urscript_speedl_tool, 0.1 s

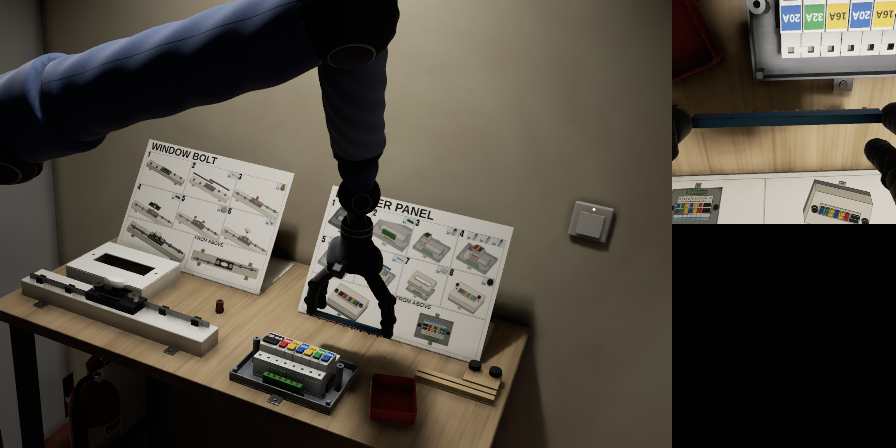R 96 708 1188, 5 100 7, -87 1 48, 135, tips 0 -80 177, 15 80 178, -15 75 179. Base. Camera 829, 4 40 92, 100 -9 0

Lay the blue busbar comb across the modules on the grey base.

speedl(in_tool([0.142, 0.185, 0.068, 0.00, 0.00, 0.00]), a=5)
rq_move(54)
set_thumb([0.000, 0.000, 0.000])
set_index([0.000, 0.000, 0.000])
set_middle([0.000, 0.000, 0.000])
set_base([0.000, 0.000, 0.00])
